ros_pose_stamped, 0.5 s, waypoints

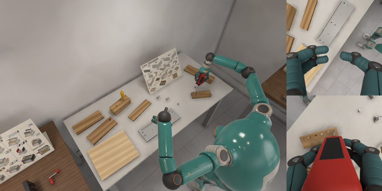R 582 -263 190, -8 26 -96, 70 71 13, 35, tips 0 -27 145, 12 24 146, -12 25 146. L 421 331 336, 28 -23 -93, -84 -52 -12, 22, tips 0 20 130, 12 -19 131, -12 -19 131. Base. Camera 28 759 1403, 48 -35 -80, -61 -80 -2
right_pose: {position: {x: 0.5816, y: -0.2634, z: 0.1900}, orientation: {x: -0.368, y: -0.919, z: -0.108, w: 0.089}}
right_gripper: {position: 0.0349}
right_thumb: {thumb_x: 0.0000, thumb_y: -0.0270, thumb_z: 0.1445}
right_index: {index_x: 0.0115, index_y: 0.0244, index_z: 0.1457}
right_middle: {middle_x: -0.0115, middle_y: 0.0255, middle_z: 0.1461}
left_pose: {position: {x: 0.4208, y: 0.3314, z: 0.3359}, orientation: {x: 0.853, y: -0.488, z: 0.180, w: 0.032}}
left_gripper: {position: 0.0221}
left_thumb: {thumb_x: 0.0000, thumb_y: 0.0201, thumb_z: 0.1298}
left_index: {index_x: 0.0115, index_y: -0.0191, index_z: 0.1314}
left_middle: {middle_x: -0.0115, middle_y: -0.0192, middle_z: 0.1310}
base: {forward: 0.0000, left: 0.0000, turn_left: 0.000}

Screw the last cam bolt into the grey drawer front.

right_pose: {position: {x: 0.5813, y: -0.2619, z: 0.1885}, orientation: {x: -0.368, y: -0.919, z: -0.108, w: 0.089}}
right_gripper: {position: 0.0202}
right_thumb: {thumb_x: 0.0000, thumb_y: 0.0156, thumb_z: 0.1220}
right_index: {index_x: 0.0115, index_y: -0.0115, index_z: 0.1269}
right_middle: {middle_x: -0.0115, middle_y: -0.0092, middle_z: 0.1310}
left_pose: {position: {x: 0.4205, y: 0.3314, z: 0.3360}, orientation: {x: 0.853, y: -0.488, z: 0.180, w: 0.032}}
left_gripper: {position: 0.0219}
left_thumb: {thumb_x: 0.0000, thumb_y: 0.0200, thumb_z: 0.1298}
left_index: {index_x: 0.0115, index_y: -0.0185, index_z: 0.1313}
left_middle: {middle_x: -0.0115, middle_y: -0.0185, middle_z: 0.1309}
base: {forward: -0.0002, left: 0.0001, turn_left: 0.000}
